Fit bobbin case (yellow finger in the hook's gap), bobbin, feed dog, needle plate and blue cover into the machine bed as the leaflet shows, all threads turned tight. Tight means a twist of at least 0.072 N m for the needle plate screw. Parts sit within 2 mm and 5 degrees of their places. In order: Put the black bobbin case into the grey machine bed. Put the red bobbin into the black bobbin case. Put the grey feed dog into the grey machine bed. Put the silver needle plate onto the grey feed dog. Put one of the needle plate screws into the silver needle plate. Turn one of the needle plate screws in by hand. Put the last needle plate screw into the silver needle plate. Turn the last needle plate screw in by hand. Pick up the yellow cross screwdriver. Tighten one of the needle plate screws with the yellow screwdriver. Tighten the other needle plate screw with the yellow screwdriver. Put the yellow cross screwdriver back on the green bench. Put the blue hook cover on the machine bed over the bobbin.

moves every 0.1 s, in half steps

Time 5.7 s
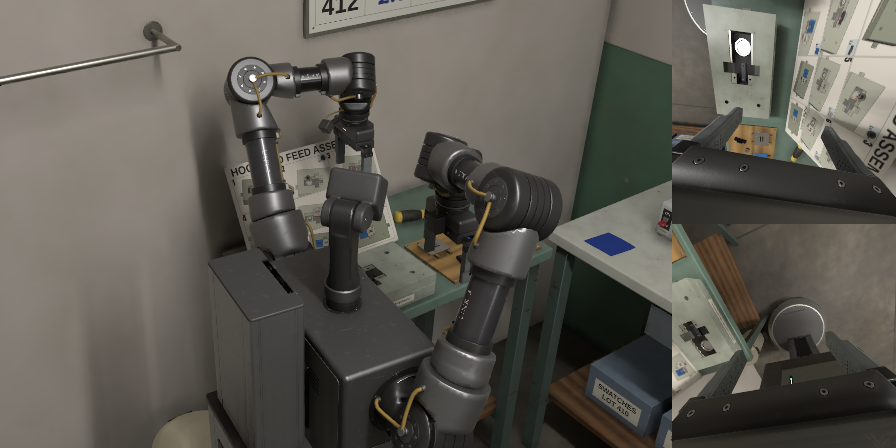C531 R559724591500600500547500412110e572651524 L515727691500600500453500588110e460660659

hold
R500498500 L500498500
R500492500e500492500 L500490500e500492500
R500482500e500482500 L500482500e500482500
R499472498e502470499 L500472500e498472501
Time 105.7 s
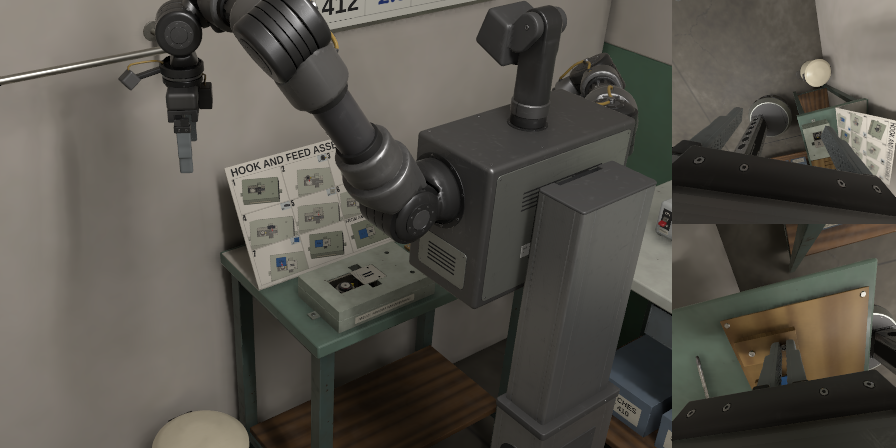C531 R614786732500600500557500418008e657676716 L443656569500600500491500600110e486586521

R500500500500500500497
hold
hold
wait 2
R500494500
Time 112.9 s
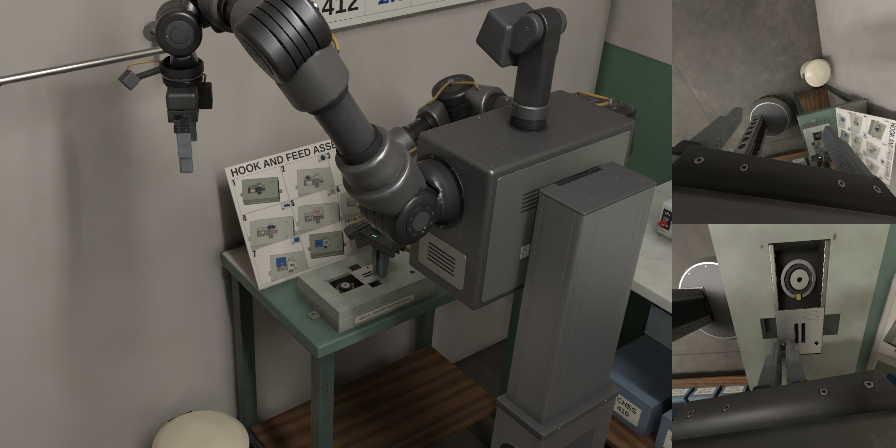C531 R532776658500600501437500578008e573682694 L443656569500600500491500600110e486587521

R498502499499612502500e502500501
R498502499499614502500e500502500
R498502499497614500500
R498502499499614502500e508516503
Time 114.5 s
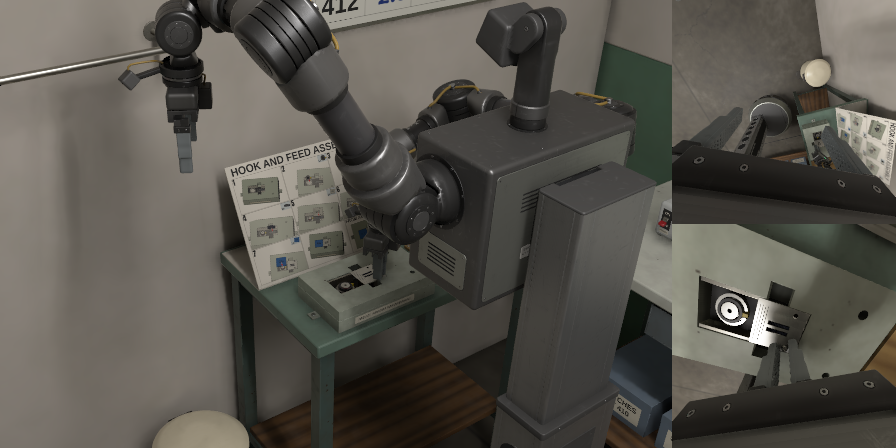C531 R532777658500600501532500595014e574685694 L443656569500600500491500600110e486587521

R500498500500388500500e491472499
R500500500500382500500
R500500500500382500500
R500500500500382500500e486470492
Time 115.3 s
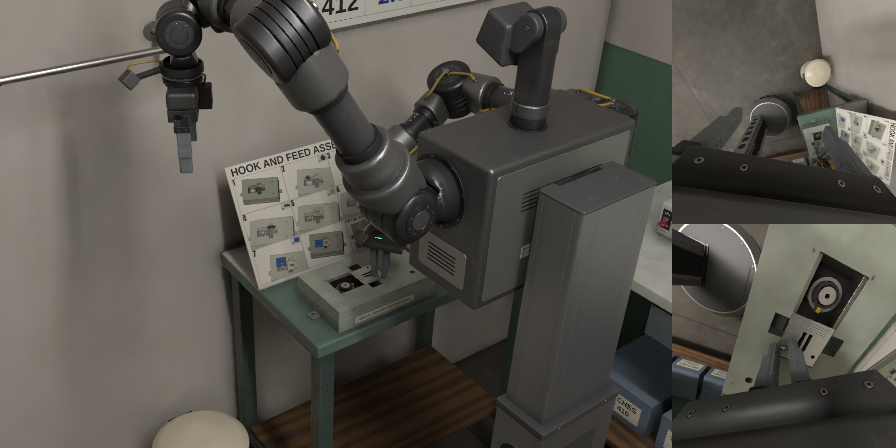C531 R532776658500600500403500523014e570674692 L443656569500600500491500600110e486587521

R500498500500382500500
R500498500500384500500e491478491
R501500498500384500500e496490495
R500500500500382500500e498498499 Le502500501
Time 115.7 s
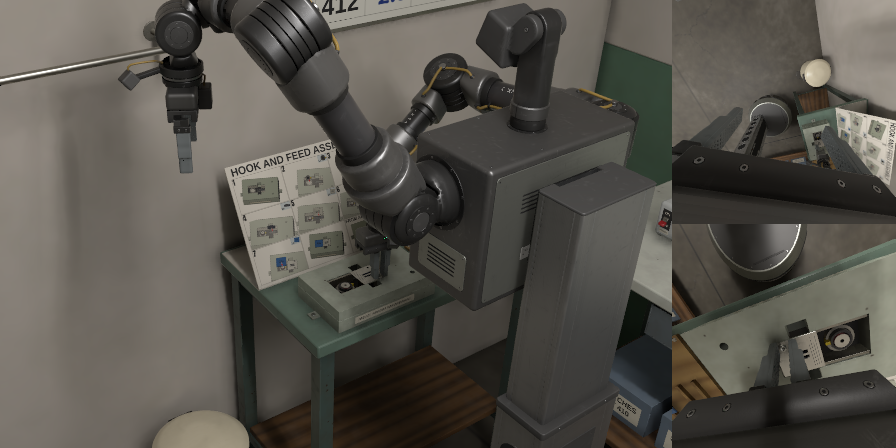C531 R532776658500600500412500453014e568669690 L443656569500600500491500600110e487587521

R502500501500382500500e498500499
R502498501500382500500e500500500
R500500500500382500500e498500499
R500500500500382500500e500500500 Le505502503
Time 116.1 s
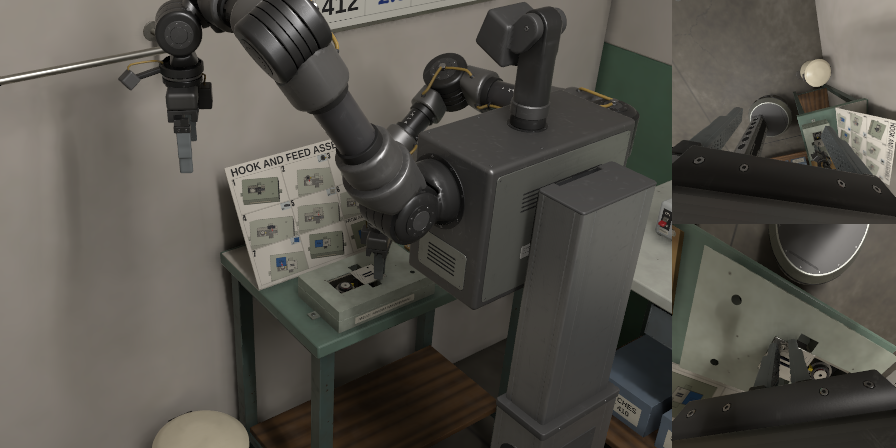C531 R532776658500600500486500401014e568668690 L443656569500600500491500600110e486587521

R500500500500384500500e500498497
R500498500500384500500e503502502 Le498496499
R501500498500380500500
R500500500499382502500e503500502
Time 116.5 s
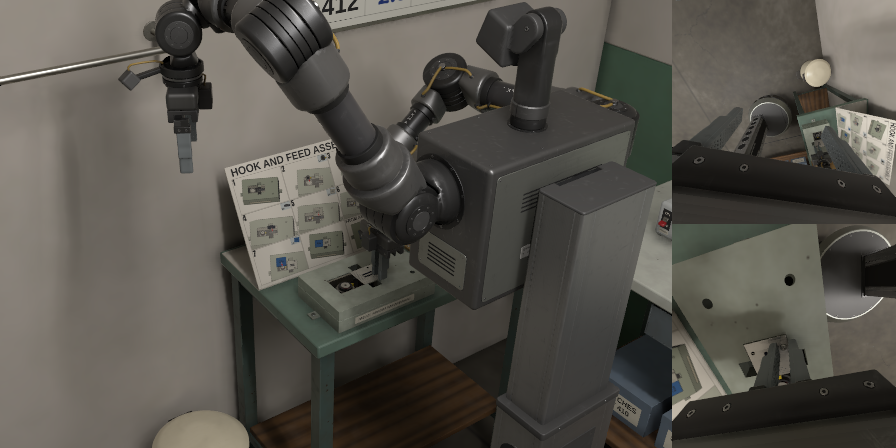C531 R532776658500600500555500416014e567668690 L443656569500600500491500600110e487587521

R500498500500382500500e502496501 Le497500498
R502500501500382500500e500506503
R502500501500382500500
R500500500500382500500
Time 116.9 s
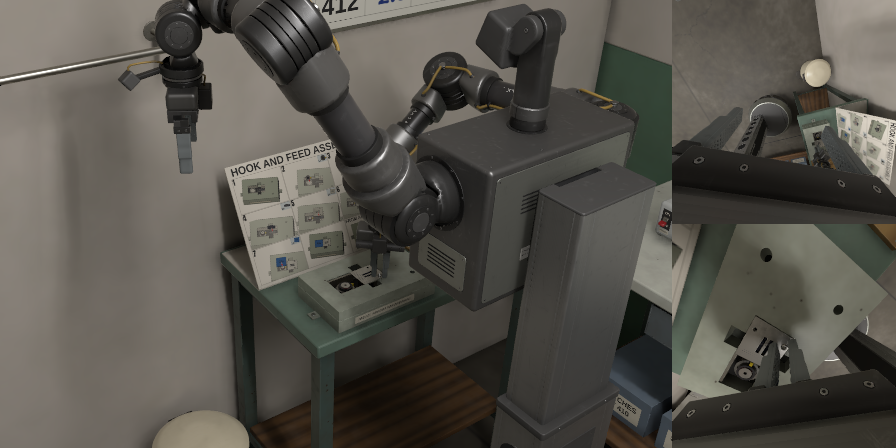C531 R532776658500600500600500495014e567668690 L443656569500600500491500600110e487587521

R500500500500382500500
R501500498500390500500
R500498500500430500500
R500498500500470500500
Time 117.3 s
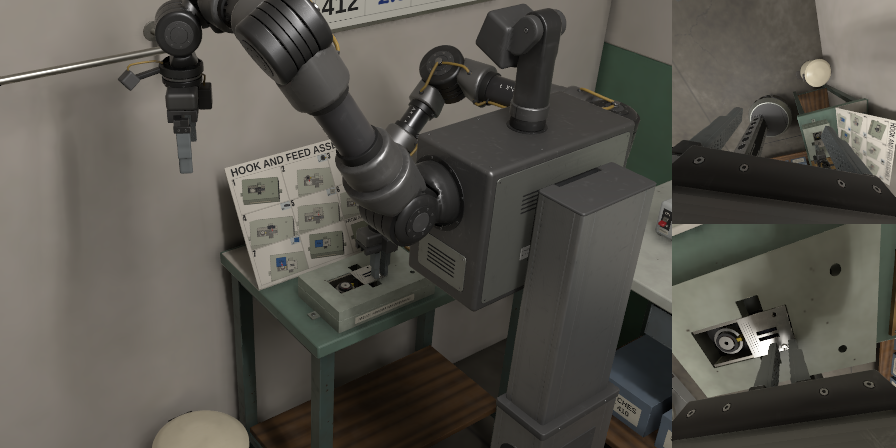C531 R532776658500600500584500554014e565663687 L443656569500600500491500600110e487587521

hold
hold
hold
R500500500500502500496
hold
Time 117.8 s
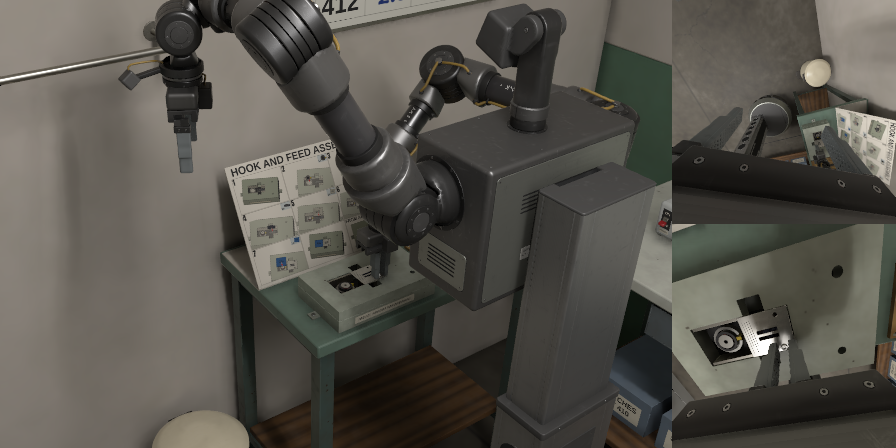C531 R532776658500600500584500555014e565663687 L443656569500600500491500600110e487587521

R500500500500500500500
R500500500500500500497
hold
hold
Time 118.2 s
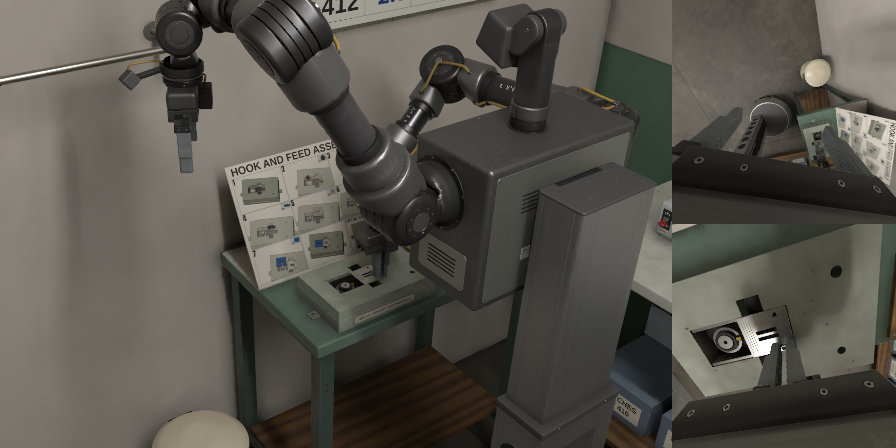C531 R532776658500600500584500555008e565663687 L443656569500600500491500600110e487587521

R498500499500524500500
R498500499500568500500
R498500499499604502500
R500500500499616502500
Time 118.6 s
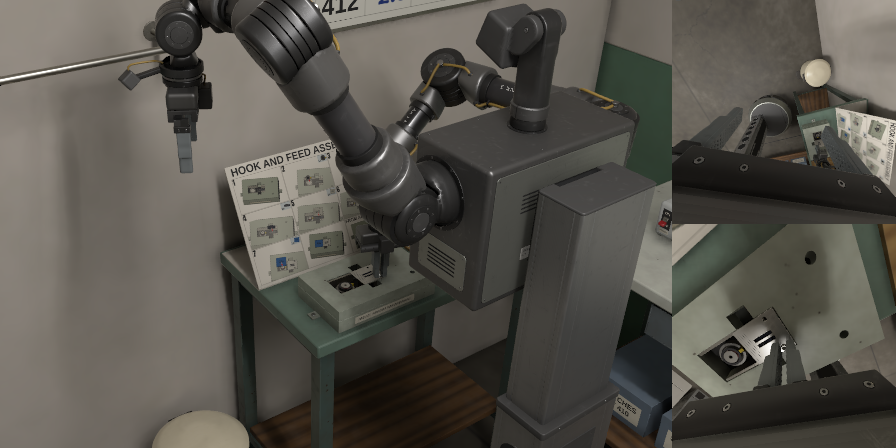C531 R532776658500600500598500518008e566666688 L443656569500600500491500600110e487587521

R500500500499620502500
R500500500500618500500
R500500500500618500500
R500500500500618500500
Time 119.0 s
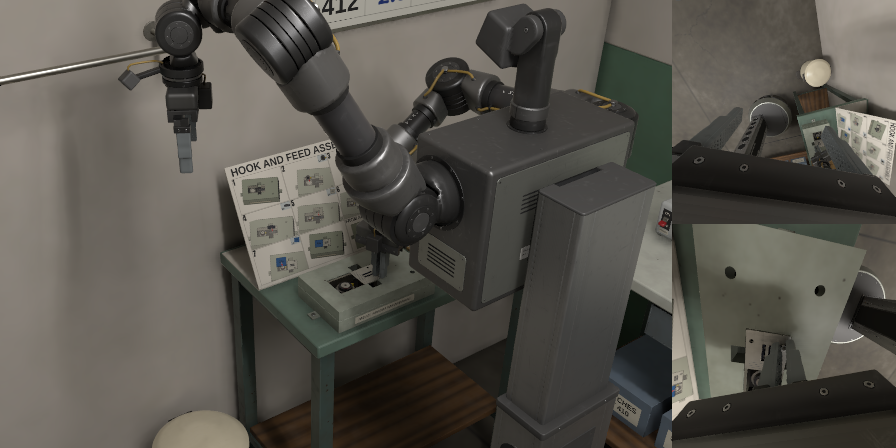C531 R532776658500600500579500438008e570672692 L443656569500600500491500600110e487587521

R500500500500616500500
R500500500500618500500
R500500500500618500500
R500500500502618501500
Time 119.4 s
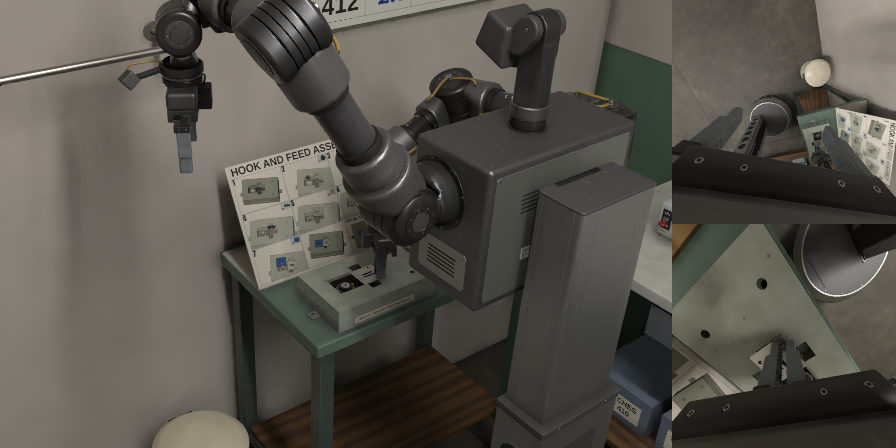C531 R532776658501600500518500402008e572679693 L443656569500600500491500600110e487587521

R500500500502618501500
R500500500499618502500e503508500
R500500500499618502500e502498501
R500500497500616500500e498498499
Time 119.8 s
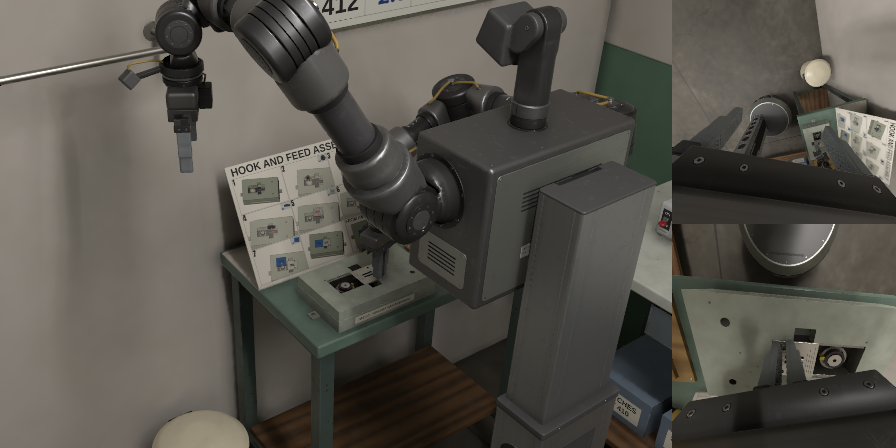C531 R532776658500600500432500427008e574682694 L443656569500600500491500600110e486586521

R501500498500618500500e498500499
R500500497500618500500e498498499
R500500497500618500500e498496499
R498500499500618500500
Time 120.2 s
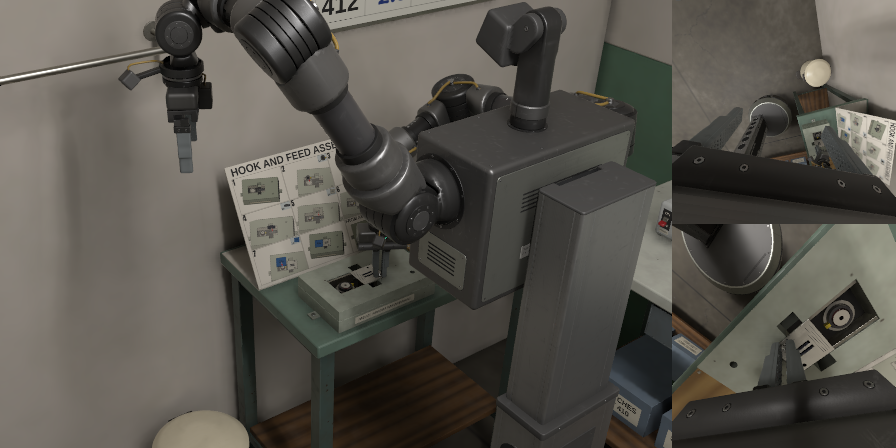C531 R532776658500600500400500491008e573681694 L443656570500600500491500600110e486587521

R498500499500618500500e500498500
R498500499499618502500
R498500499499620502500e500492503
R498500499499618502500
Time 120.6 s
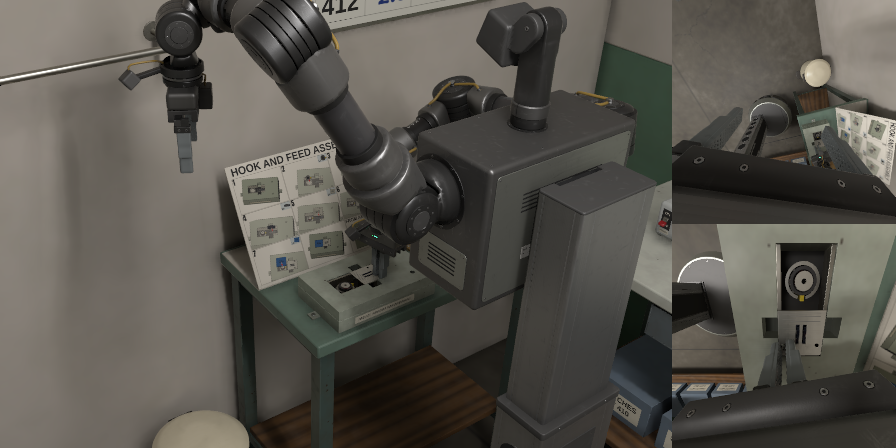C531 R532776658500600500433500575008e574682694 L443656569500600500491500600110e486587521

R498500499500618500500e495494497
R498500499500618500500e500496500
R498500499500618500500
R498500499499618502500
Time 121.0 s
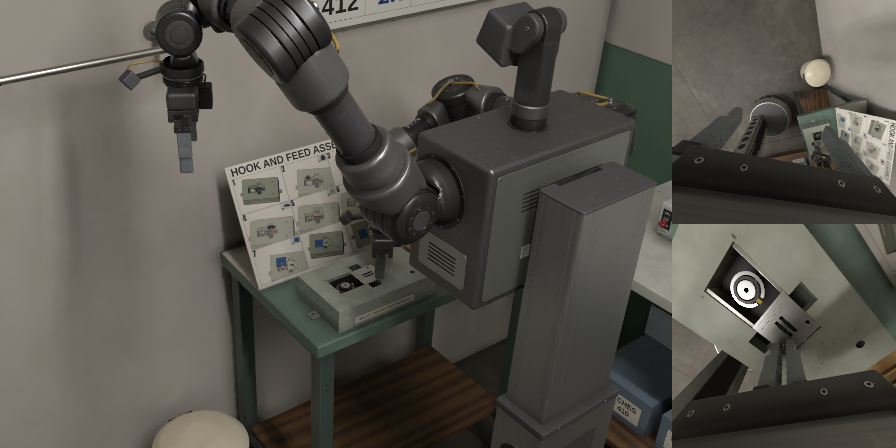C531 R532776658500600501500499600008e573682693 L443656569500600500491500600110e486587521

R498500499499592502500e511518505
R498500499499548502500
hold
R498500499500502500500
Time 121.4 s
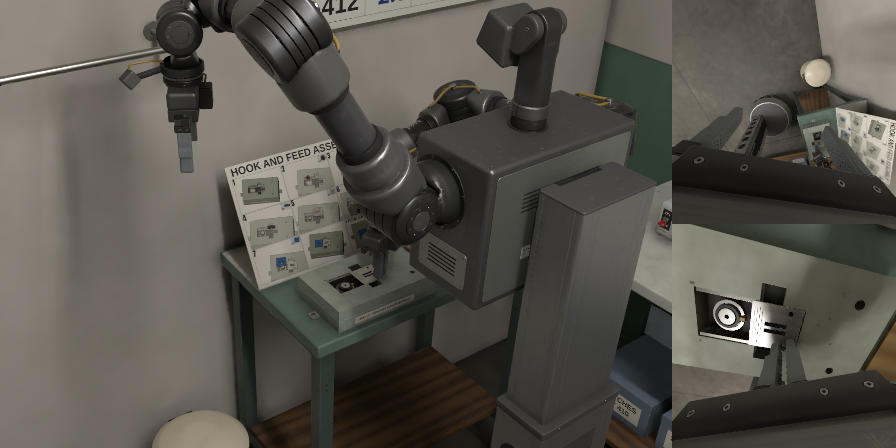C531 R532776658500600500550500586008e574685694 L443656569500600500491500600110e487587521

hold
hold
R498500499499498502506
hold
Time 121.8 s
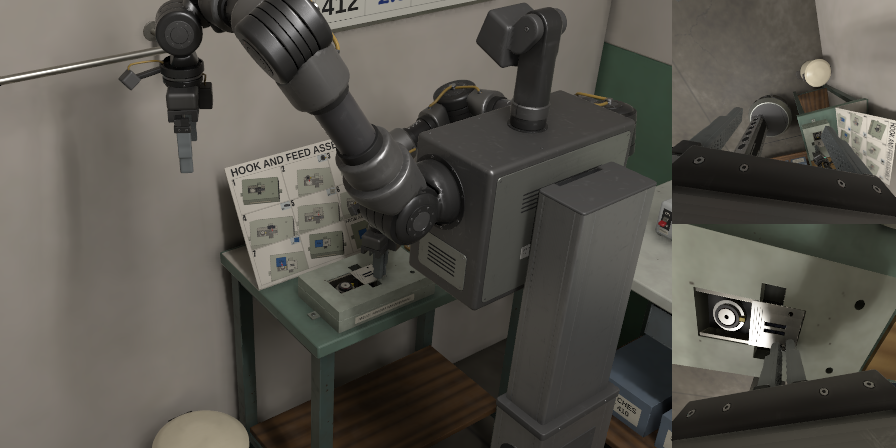C531 R532776658500600500551499586008e574685694 L443656569500600500491500600110e487587521

hold
R500500500500500500500
R502500501500492500500
R502500501500454500500
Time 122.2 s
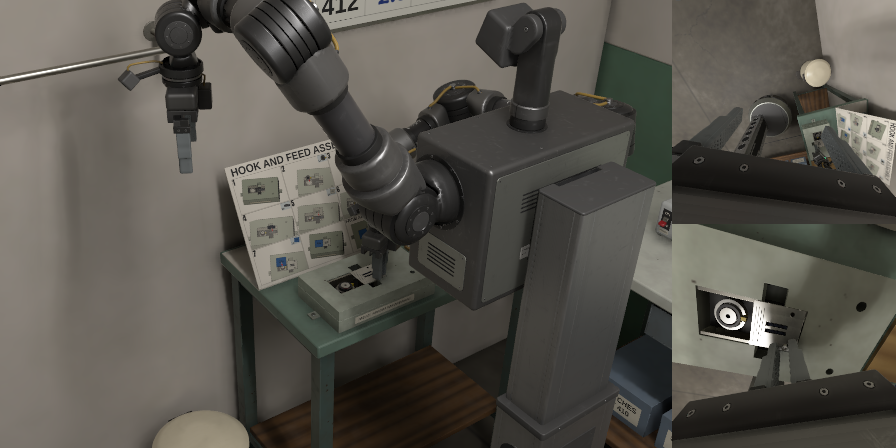C531 R532776658500600500546500589014e574685694 L443656569500600500491500600110e487587521

R500500500500412500500
R500500500500388500500
R501500498500382500500e490466497
R500498500500382500500
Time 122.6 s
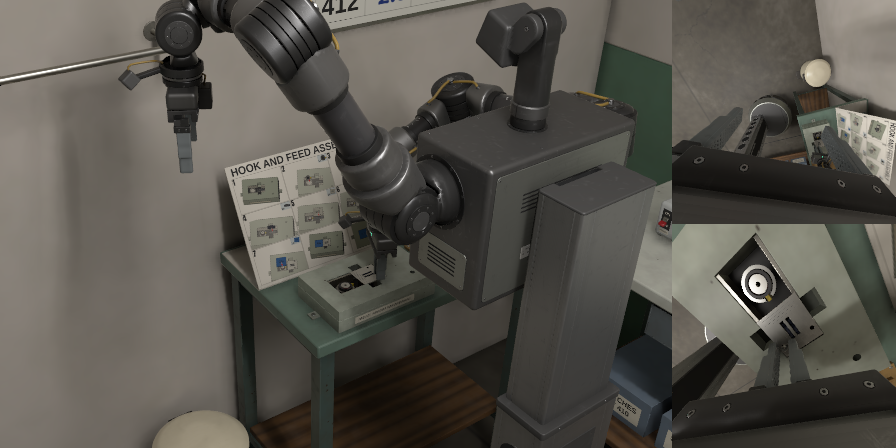C531 R532776658500600500472500596014e573681694 L443656569500600500491500600110e487587521

R500498500500380500500
R502500501500380500500
R503500500500382500500
R500500500500382500500e484466488
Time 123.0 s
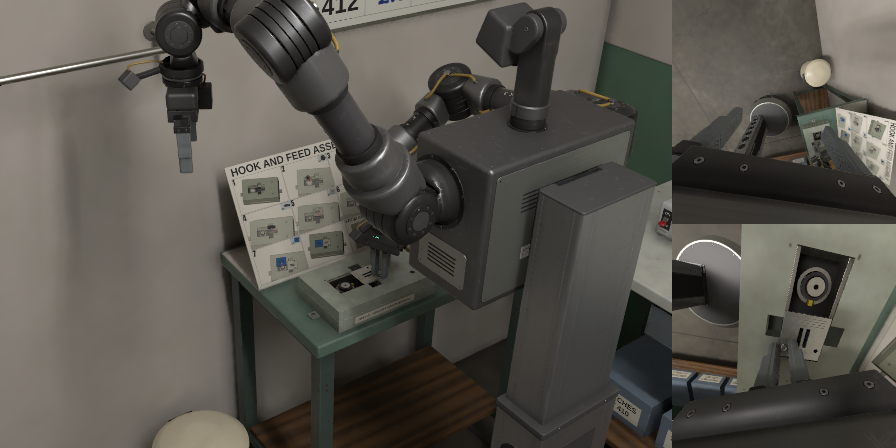C531 R532776658500600500410500543014e571675693 L443656569500600500491500600110e486587521

R500500500500382500500
R500498500502382501500
R501498498500382500500
R500500500500382500500e493486493
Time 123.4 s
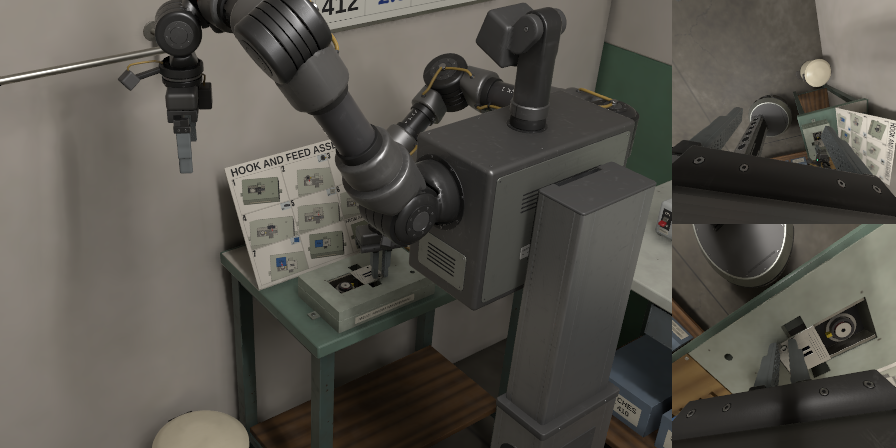C531 R532776658500600500404500472014e568669690 L443656569500600500491500600110e487587521

R499500502500384500500e502502501 Le502500501
R502500501500384500500
R502500501500380500500e500502500
R500500500500380500500e500500500 Le498498499
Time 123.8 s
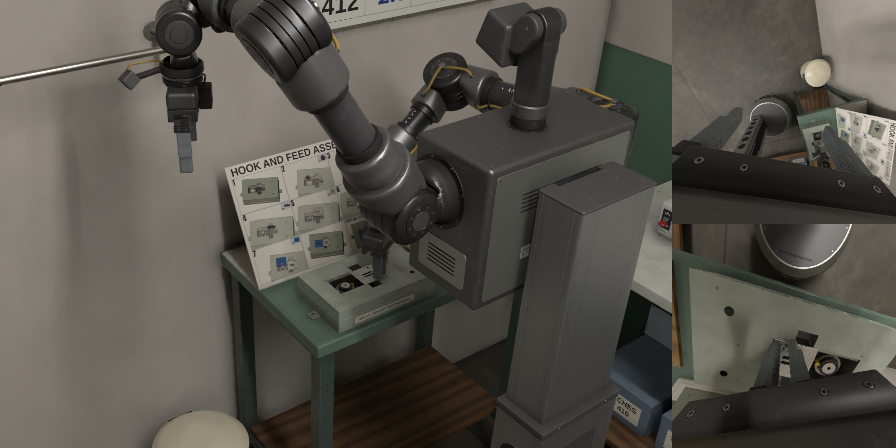C531 R532776658500600500465500406014e568668690 L443656569500600500491500600110e487587521

R501500498500382500500e502504501
R500500500500382500500e498500499
R500500500500382500500e503504502 Le503500502
R500500500500382500500
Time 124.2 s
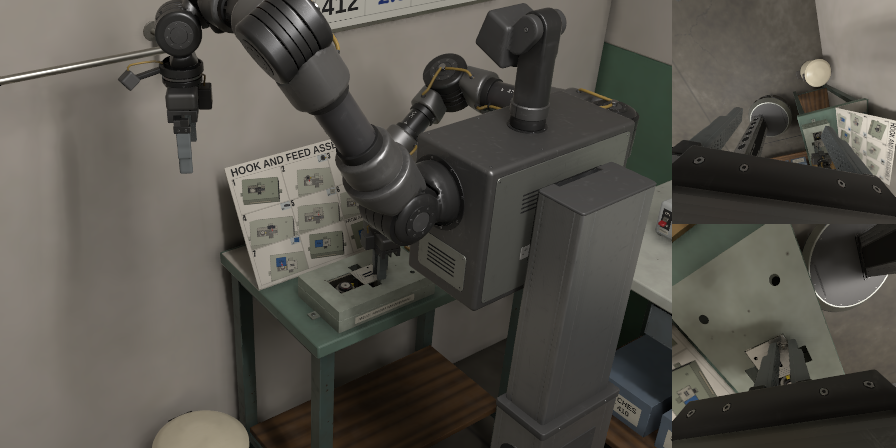C531 R532776658500600500546500411014e568669690 L443656569500600500491500600110e487587521

R500498500500382500500e503502502 Le498498499
R500498500500382500500
R500500500500384500500e503504502
R500500500500382500500
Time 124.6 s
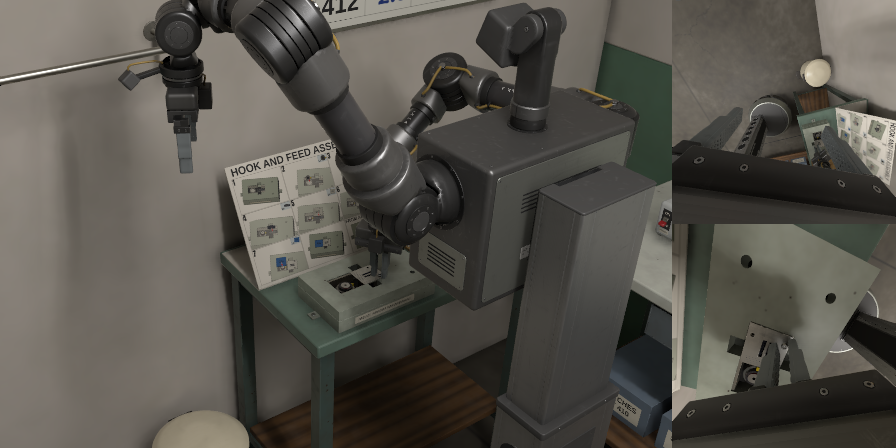C531 R532776658500600500596500474014e567668690 L443656569500600500491500600110e487587521

R503500500500382500500
R502500501500382500500
R500500500500390500500
R500500500500428500500
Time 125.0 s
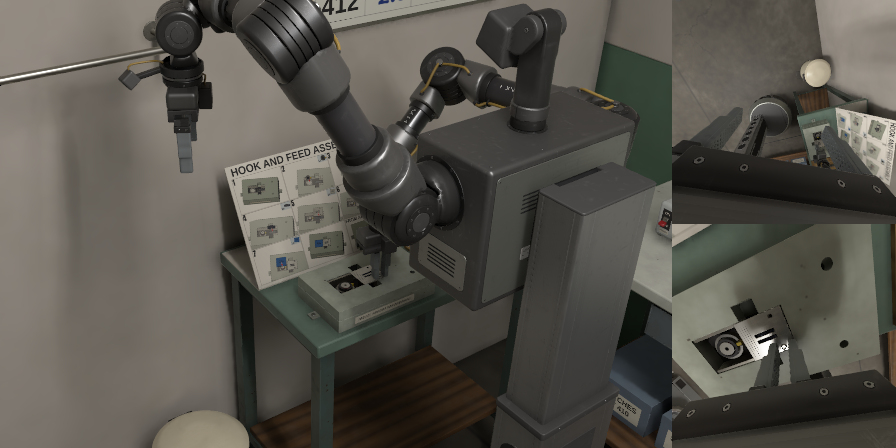C531 R532776658500600500587500550014e565664687 L443656569500600500491500600110e487587522

hold
R500500500
hold
hold
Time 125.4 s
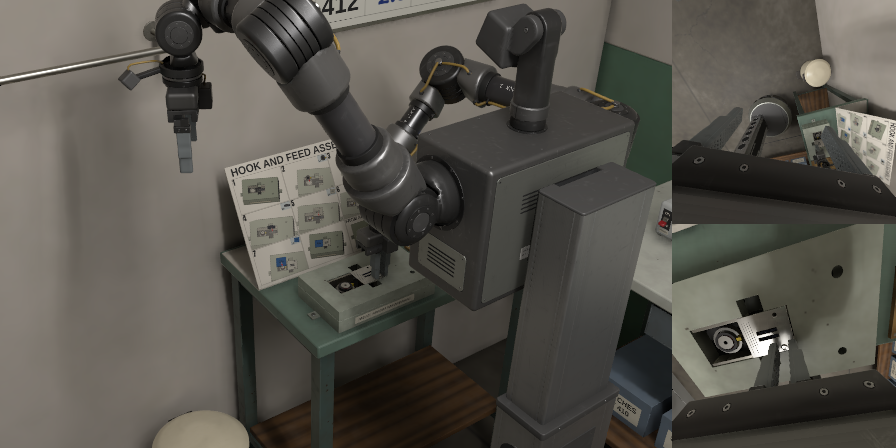C531 R532776658500600500584500555014e565663687 L443656569500600500491500600110e487587521

R501500498500500500496
hold
R500500500
R500500500500500500497
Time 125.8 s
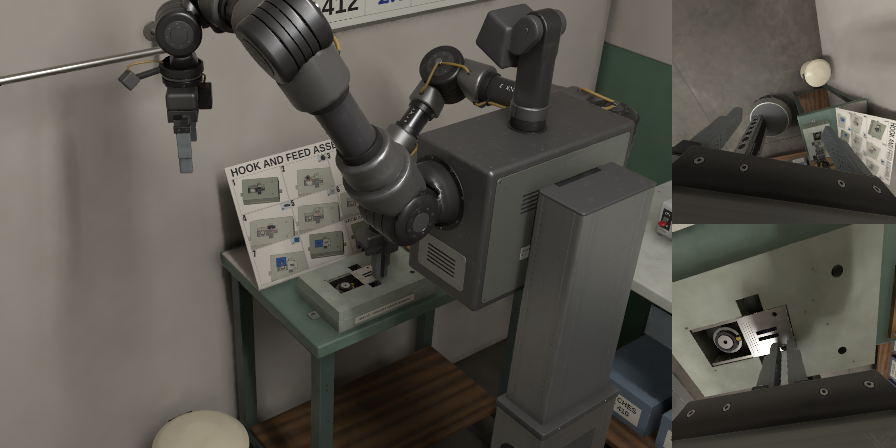C531 R532776658500600500584500555008e565663687 L443656569500600500491500600110e487587522

hold
hold
R500500500500524500500
R500500500500568500500
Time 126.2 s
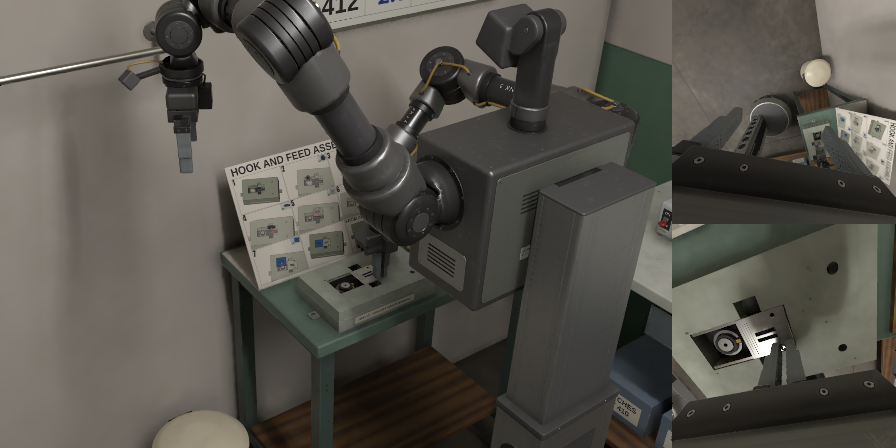C531 R532776658500600501589500545007e565664687 L443656569500600500491500600110e487587522

R498500499500604500500
R500500500499618502500
R500500500499620502500
R500500500500616500500
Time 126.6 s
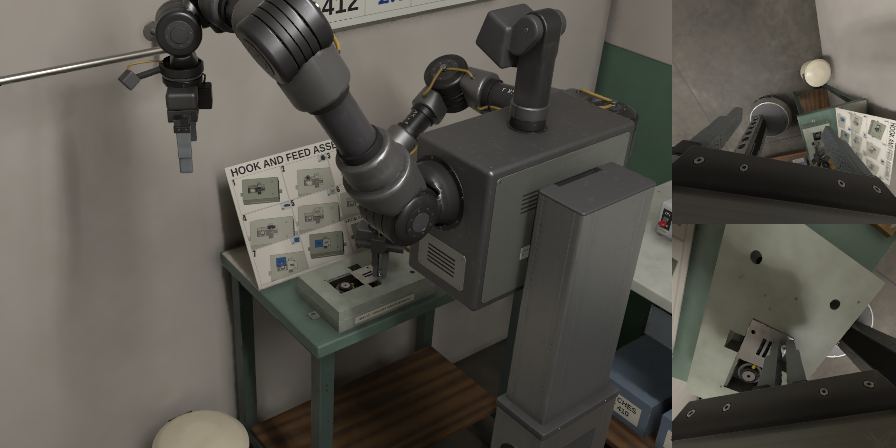C531 R532776658500600500594500466008e568670690 L443656569500600500491500600110e487587521

R500500500500616500500
R500500500500618500500
R500500500499618502500
R500500500499618502500
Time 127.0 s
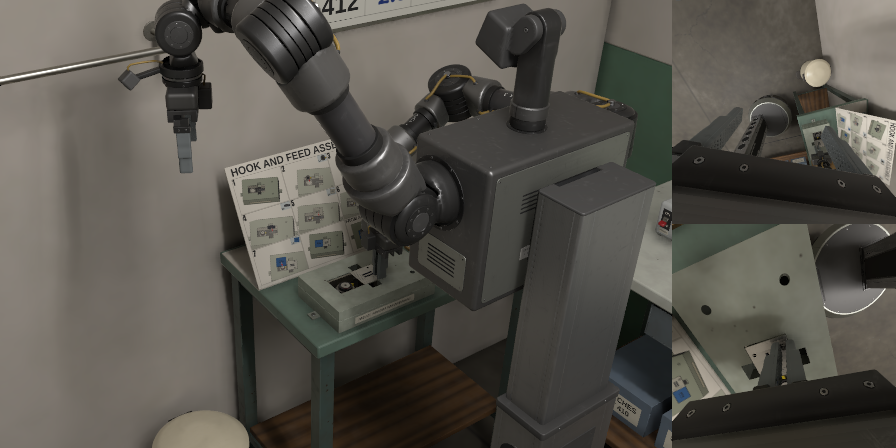C531 R532776658500600500538500408008e571676693 L443656569500600500491500600110e487587521

R500500500500618500500
R501500498500618500500e508522503
R501500498500618500500
R501500498500618500500e504510501
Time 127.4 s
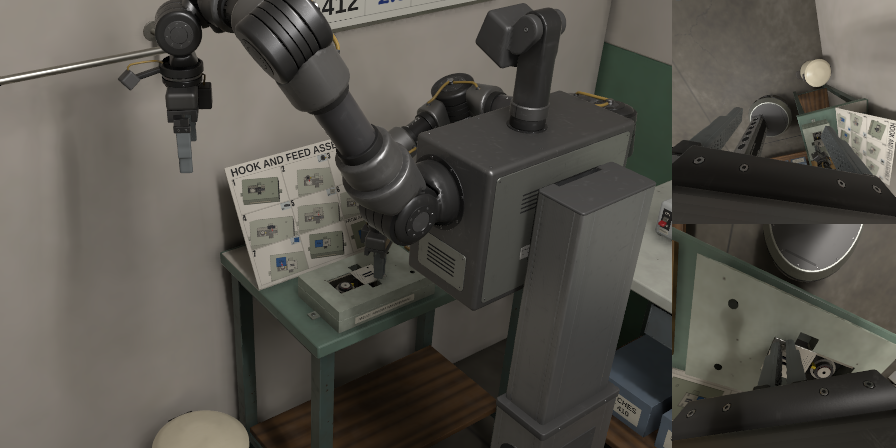C531 R532776658500600500458500409008e573681694 L443656569500600500491500600110e487587521

R501500498500620500500e501508498
R501500498500620500500e498496499
R501500498500616500500e498500499
R500500497500616500500e500500500
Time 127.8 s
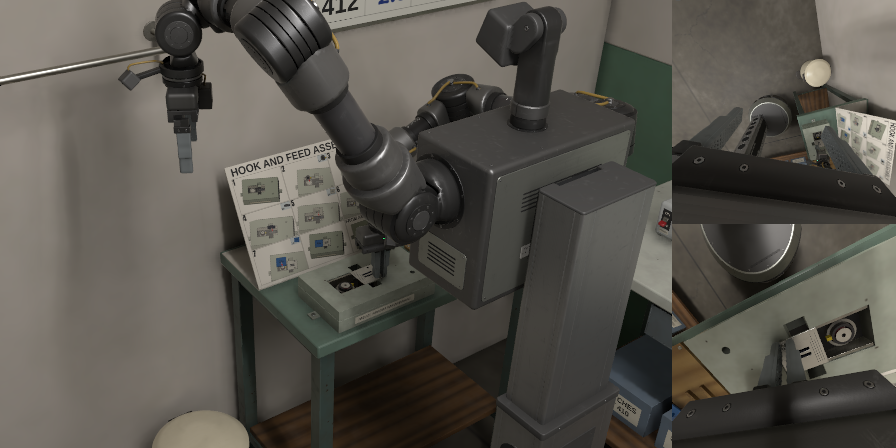C531 R532776658500600501404500471008e573682694 L443656569500600500491500600110e486587521

R500500497499616502500e500500500
R500500497499618502500
R500500497500620500500e500498500
R500500497498618499500e498498499
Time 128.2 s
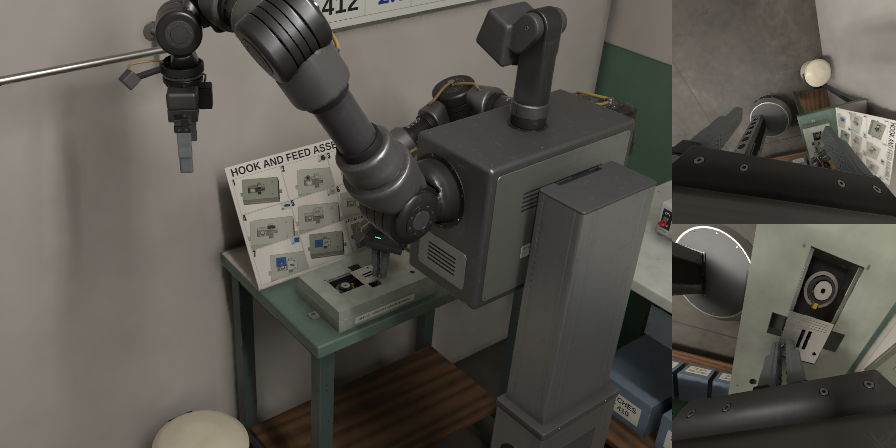C531 R532776658500600501409500542008e574682694 L443656570500600500491500600110e486587521

R500500497500618500500e497490500
R498500499499618502500
R498500499499616502500e500498500
R498500499499618502500e500498500
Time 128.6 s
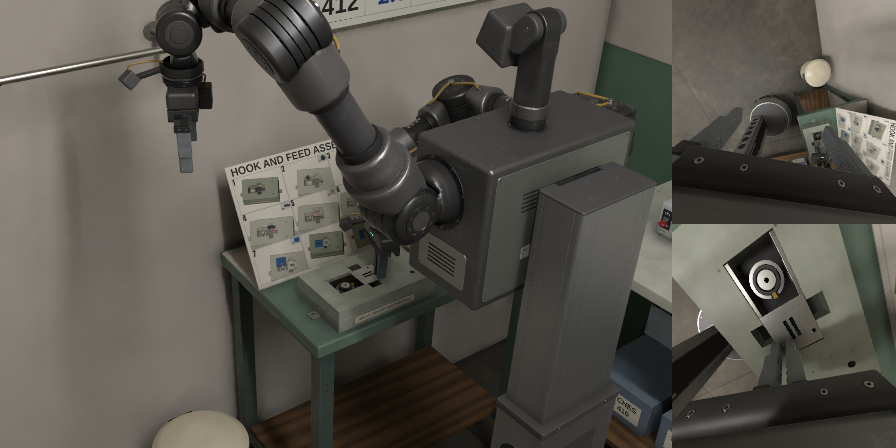C531 R532776658500600500479500598008e574682694 L443656570500600500491500600110e487587521

R498500499500620500500
R498500499500618500500e509524501
R498500499499592502500e504512501
R498500499499548502500
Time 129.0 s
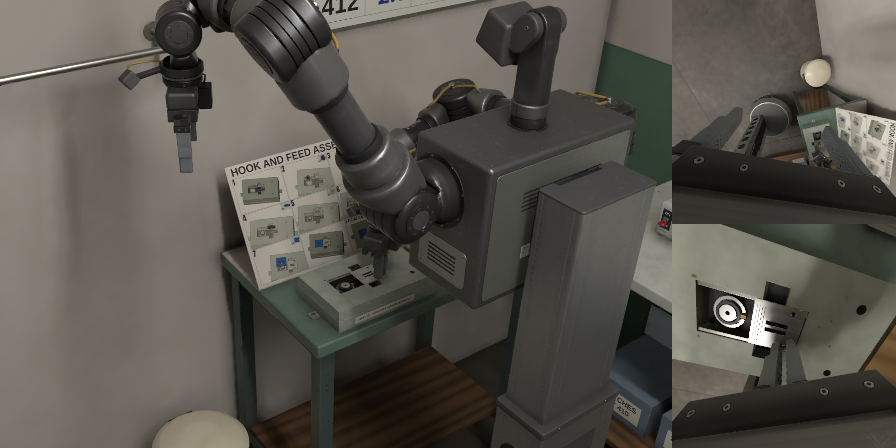C531 R532776658500600501545499589008e574684694 L443656569500600500491500600110e486586521

hold
hold
hold
R498500499500500500506
hold
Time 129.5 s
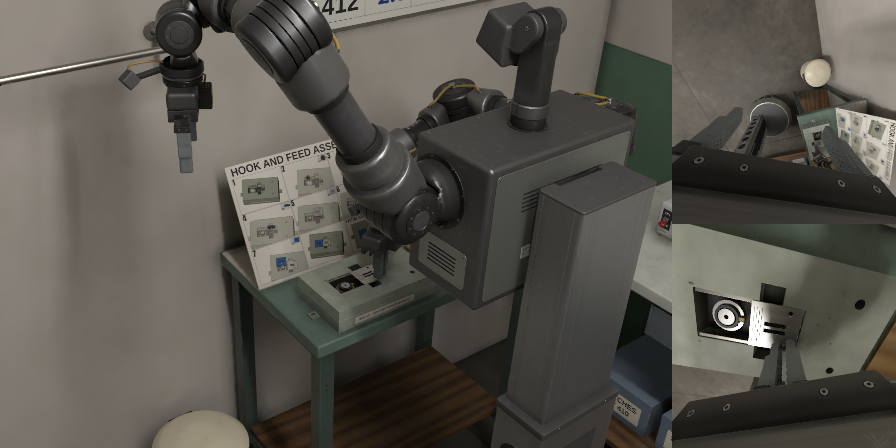C531 R532776658500600501551499586008e574684694 L443656569500600500491500600110e487587521

hold
R498500499499498502500
R500500500499474502500
R502500501500430500500e496478502
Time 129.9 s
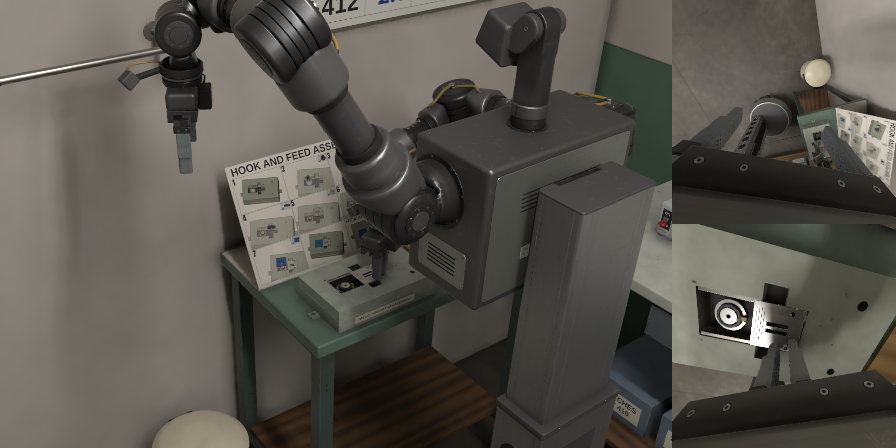C531 R532776658500600500546500589014e574684694 L443656569500600500491500600110e487587521

R502500501500396500500
R500498500500384500500
R500498500500384500500
R500500500500382500500e487466493
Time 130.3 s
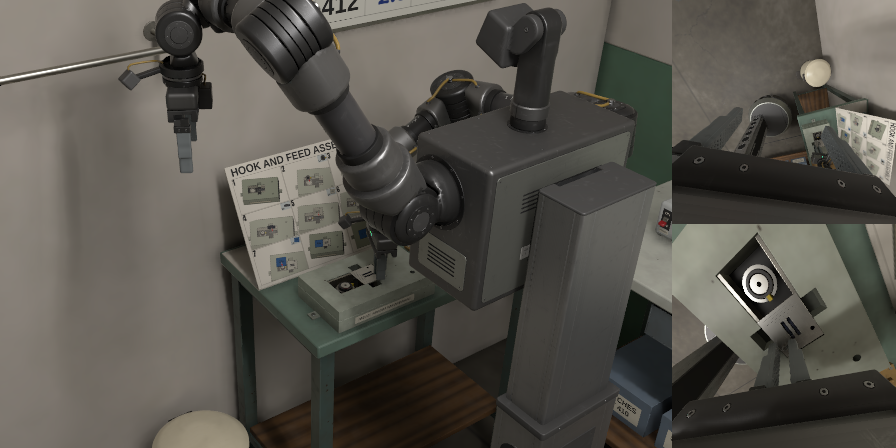C531 R532776658500600500481500598014e572679693 L443656569500600500491500600110e487587521

R502500501500382500500
R502500501500384500500
R501500498500382500500
R500498500502382501500e485466487
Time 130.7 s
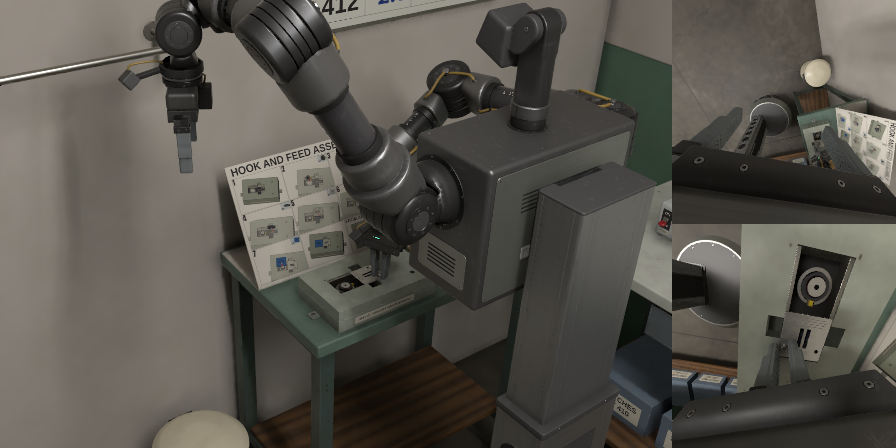C531 R532777658500600500410500544014e570673692 L443656569500600500491500600110e487587521

R500500500502380501500 Le498498499
R500500500500384500500e490488493
R501500498500384500500
R500496503500382500500e500498500
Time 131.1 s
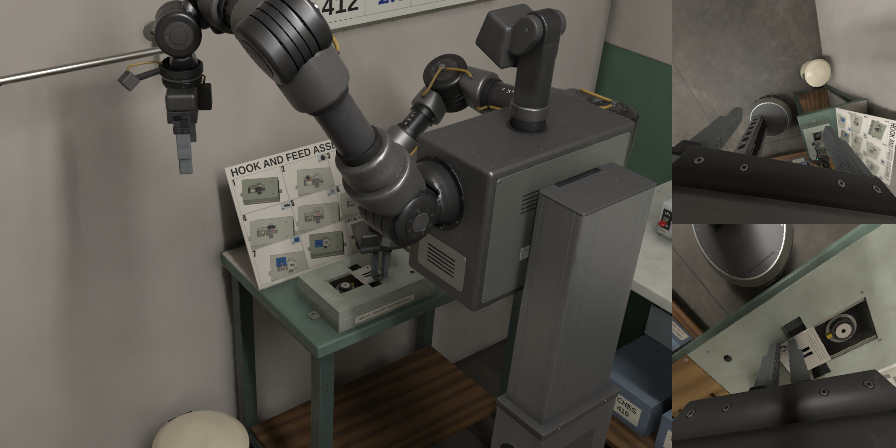C531 R532776658500600500407500462014e568668690 L443656569500600500491500600110e487587521

R500500503500382500500
R500502500500382500500e502506501
R500500500500382500500e503506502
R501498498500382500500e500506503
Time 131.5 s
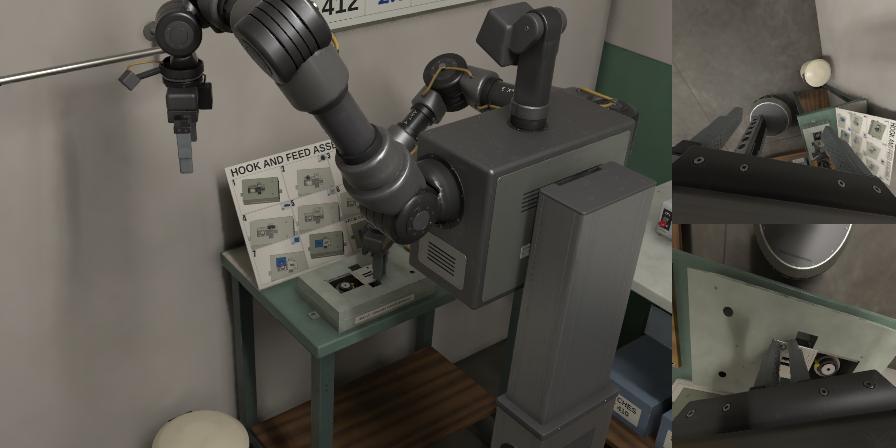C531 R532776658500600500466500406014e568669690 L443656569500600500491500600110e486587521

R500500500500382500500e500500500 Le507502505
R500500500500382500500e498502499
R500498500500382500500e501498498
R500500500500384500500e500500500 Le495498497
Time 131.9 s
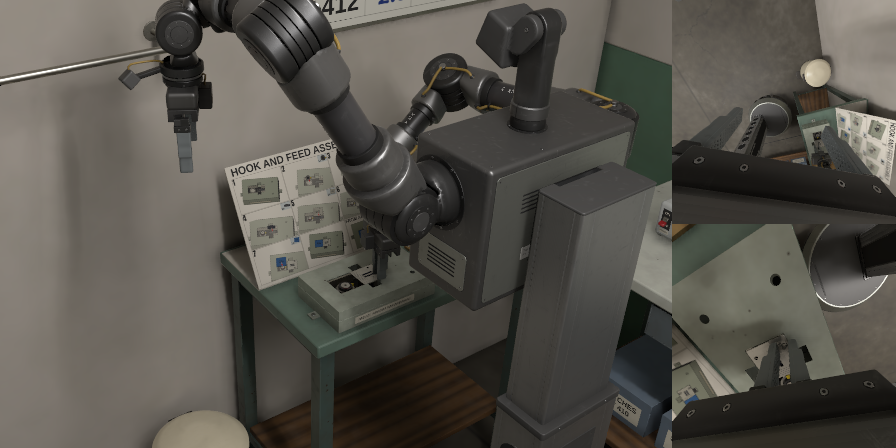C531 R532776658500600500546500411014e568669690 L443656569500600500491500600110e487587521

R500500500500384500500e503504502
R500500500500382500500
R502500501500382500500e500500500
R502500501500382500500e500498500 Le500498500
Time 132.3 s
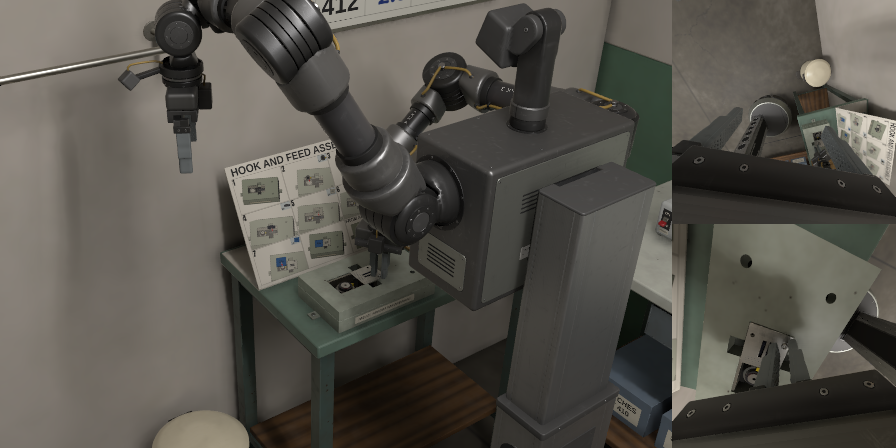C531 R532776658500600501597500474014e567668690 L443656569500600500491500600110e487587521

R501502498500382500500
R500500500500382500500
R501500498500406500500
R500498500500450500500
